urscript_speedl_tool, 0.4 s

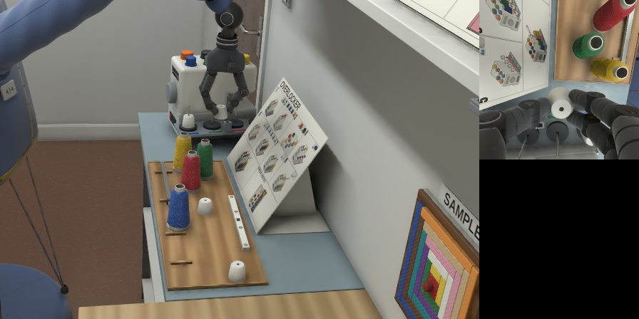R 5 722 1789, -1 100 -1, -98 -1 -19, 21, tips 0 -22 176, 15 22 177, -15 21 178. Base. Camera 905, 3 45 89, 100 -8 0

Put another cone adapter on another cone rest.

speedl(in_tool([-0.226, 0.000, -0.016, -0.01, 0.01, -0.02]), a=5)
rq_move(245)
set_thumb([0.000, 0.003, 0.000])
set_index([0.000, 0.000, -0.002])
set_middle([0.000, -0.002, 0.000])
set_base([0.000, 0.000, 0.000])
